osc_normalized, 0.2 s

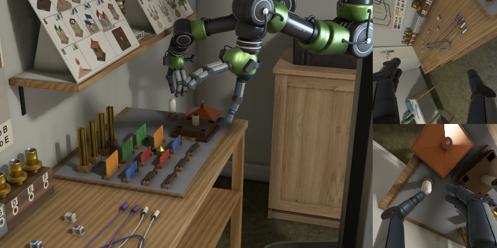R 533 -321 122, -2 7 -100, -44 89 7, 38, tips 0 -28 145, 12 27 147, -12 27 146. L 461 419 343, 65 29 -71, -65 -29 -71, 126, tips 0 75 145, 12 -74 147, -12 -74 147. Base. Camera 553 1686 790, -3 -93 -37, -100 3 0

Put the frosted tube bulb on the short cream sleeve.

[0.036, -0.044, -0.063, -0.010, 0.022, 0.231, 0.40, 0.000, 0.000, 0.000, 0.000, 0.000, 0.000, 0.000, 0.000, 0.000, 0.000, 0.000, 0.000, 0.000, 0.000, 0.000, -1.00, 0.000, 0.000, 0.000, 0.000, 0.000, 0.000, 0.000, 0.000, 0.000, 0.000, 0.000, 0.000]
